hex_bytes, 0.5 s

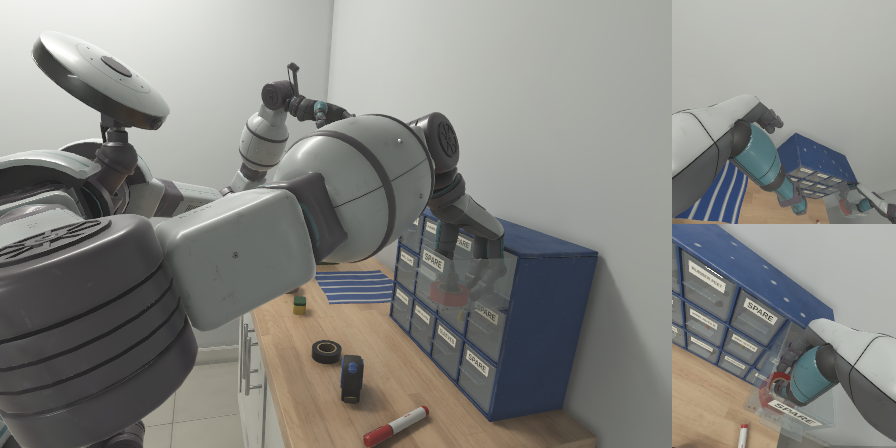R 228 238 633, 2 100 1, 95 -3 30, 12, tips 21 41 153, 30 75 155, 5 72 154. L 20 3 1140, 40 40 -82, -87 -12 -48, 119, tips 21 14 152, 30 -130 154, 6 -130 154. Camera 1335, 2 23 97, 100 -8 0

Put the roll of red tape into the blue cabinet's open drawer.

8027F6767800800800C1A8027DE8008007DF80080F8347F6800800800800800800000800800800800800800800800800
